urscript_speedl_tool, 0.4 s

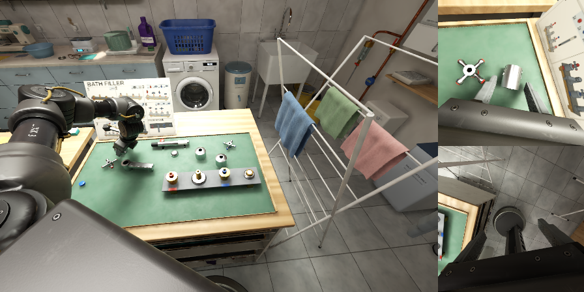R 394 326 57, 0 100 0, 64 0 -77, 110. L -468 611 567, -55 82 17, 29 0 96, 58. Base. Camera 652, 0 72 69, 100 0 0

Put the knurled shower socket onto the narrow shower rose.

speedl(in_tool([0.000, 0.000, 0.000, 0.00, 0.00, 0.00]), a=5) # right
rq_move(0) # right
speedl(in_tool([0.000, -0.001, 0.018, 0.00, 0.00, 0.00]), a=5) # left
rq_move(120) # left
set_base([0.000, 0.000, 0.000])
